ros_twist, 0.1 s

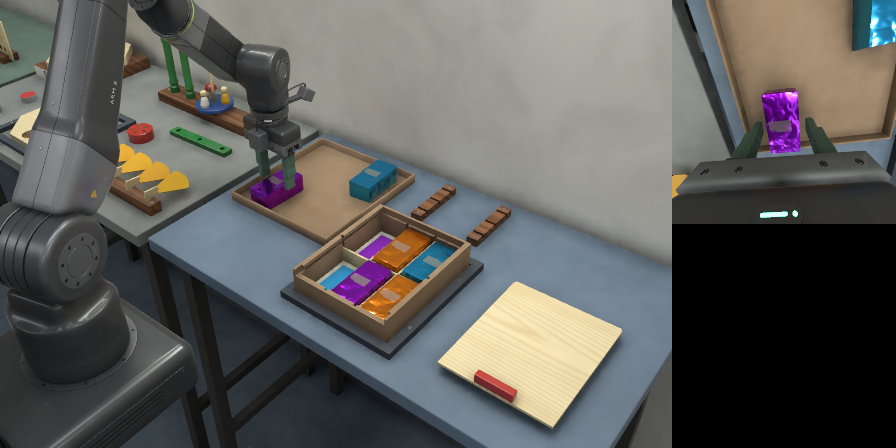R 554 64 52, 1 0 -100, -7 -100 0, 60. Base. Camera -235 -764 768, 61 53 -59, 63 -77 -4

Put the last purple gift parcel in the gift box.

twist: {linear: {x: -0.005, y: 0.007, z: -0.008}, angular: {x: 0.00, y: 0.00, z: 0.00}}
gripper: {position: 0.060}
cmd_vel: {linear: {x: 0.000, y: 0.000}, angular: {z: 0.00}}
